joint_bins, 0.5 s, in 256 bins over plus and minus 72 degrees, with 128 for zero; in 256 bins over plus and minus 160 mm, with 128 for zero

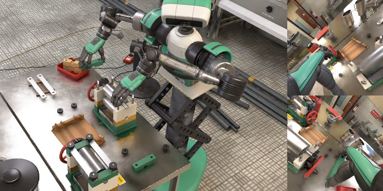R joints 83 68 -56 132 70 -87 53, 441 -191 207, 0 1 -100, 99 11 0, 93, tips 14 -9 124, 21 86 128, 4 113 123, -13 111 120, -28 98 106. L joints 127 55 -100 123 79 -76 65, 470 130 232, 0 1 -100, -100 10 0, 96, tips 15 22 118, 21 -115 118, 4 -116 120, -13 -116 116, -28 -112 97. Torso joints 239. Base. Camera 1174 1072 1183, -50 -60 -62, -80 60 7

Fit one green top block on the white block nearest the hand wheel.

141 91 120 119 121 108 149 208 128 128 128 128 128 128 128 128 128 128 128 128 128 128 128 113 157 118 131 111 147 106 254 128 128 128 128 128 128 128 128 128 128 128 128 128 128 128 129 128 128 128
